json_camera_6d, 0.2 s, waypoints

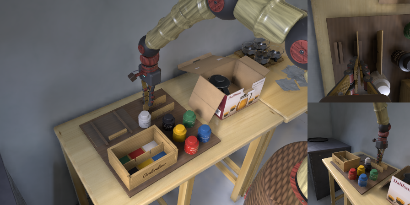R -18 -4 1245, -1 74 67, 58 55 -60, 2. Camera 1640, 1 -74 -67
{"arm": {"position": [-0.018, -0.004, 1.245], "rotation": [0.816, -0.382, 0.433, 0.578, 0.552, -0.602], "gripper": 0.002}}

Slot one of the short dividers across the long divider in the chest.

{"arm": {"position": [-0.018, -0.013, 1.236], "rotation": [0.814, -0.385, 0.436, 0.581, 0.549, -0.600], "gripper": 0.000}}
